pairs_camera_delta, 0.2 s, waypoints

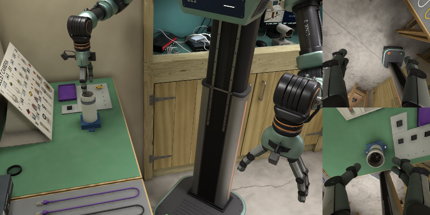R -297 -93 1259, -3 85 53, -4 -53 85, 71, tips 0 -45 146, 12 44 146, -12 44 146. L 262 170 754, -2 85 53, -82 -32 48, 126, tips 0 75 145, 12 -74 147, -12 -74 147. Base. Camera 1627, 3 -85 -53

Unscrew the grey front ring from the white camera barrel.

R: position x=-1 y=+24 z=+14 rotation rx=+0.0 ry=+0.4 rz=+0.2 grip=+1 thumb thumb_x=+0 thumb_y=+0 thumb_z=+0 index index_x=+0 index_y=+0 index_z=+0 middle middle_x=+0 middle_y=+0 middle_z=+0 | L: position x=+0 y=+0 z=+0 | base forward=+0 left=+0 turn_left=+0.0
